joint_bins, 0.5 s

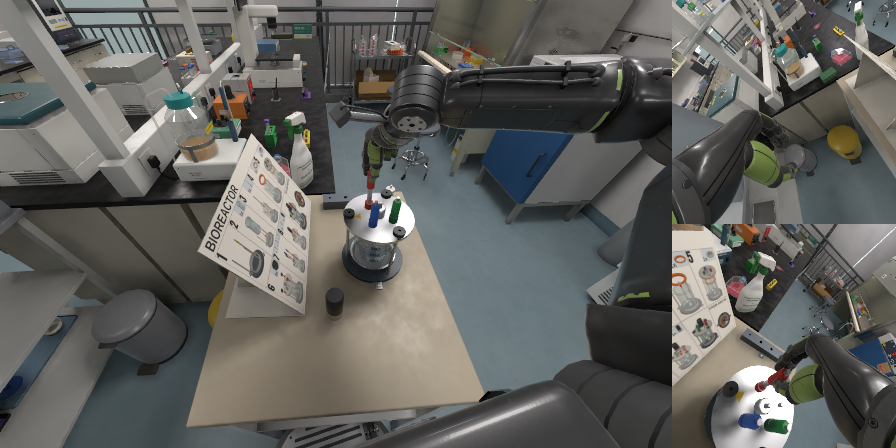R joints 125 49 -116 112 74 -70 76, 519 -214 271, 3 2 -100, 98 -18 3, 10, tips 16 35 124, 24 60 125, 6 61 125, -10 43 56, -22 42 51. L joints 94 69 -42 102 81 -109 27, 424 386 425, 0 1 -100, -100 0 0, 32, tips 15 -23 124, 21 -71 125, 4 -70 125, -12 -71 121, -27 -72 109. Torso joints 462. Base. Head -15 46. Camera 101 -20 582, 67 -18 -72, -26 -97 0

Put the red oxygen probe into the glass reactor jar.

114 128 119 133 107 139 143 0 128 128 128 128 128 128 128 128 128 128 128 128 128 128 128 128 127 128 127 128 128 128 85 128 128 128 128 128 128 128 128 128 128 128 128 128 128 128 127 128 128 128 128 128
